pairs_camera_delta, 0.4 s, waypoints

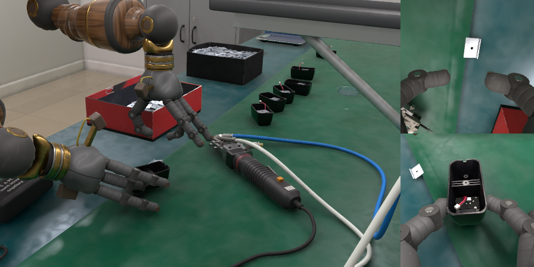R -122 79 853, 71 21 68, 60 33 -73, 34, tips 0 -27 145, 23 78 145, 0 25 146, -23 78 145. L -85 10 981, -2 96 27, -92 -12 38, 34, tips 0 27 129, 23 -102 129, 0 -24 130, -23 -103 129. Camera 447, 3 -92 -39

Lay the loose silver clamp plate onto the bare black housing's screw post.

R: position x=+0 y=+0 z=+0 rotation rx=+0.0 ry=+0.0 rz=-0.1 grip=-15 thumb thumb_x=+0 thumb_y=+13 thumb_z=-4 index index_x=+0 index_y=+0 index_z=+0 middle middle_x=+0 middle_y=-19 middle_z=-6 ring ring_x=+0 ring_y=+0 ring_z=+0 | L: position x=-3 y=+5 z=+1 rotation rx=+0.0 ry=+0.9 rz=+0.4 grip=+1 thumb thumb_x=+0 thumb_y=-1 thumb_z=+0 index index_x=+0 index_y=+1 index_z=+0 middle middle_x=+0 middle_y=+0 middle_z=+0 ring ring_x=+0 ring_y=+0 ring_z=+0
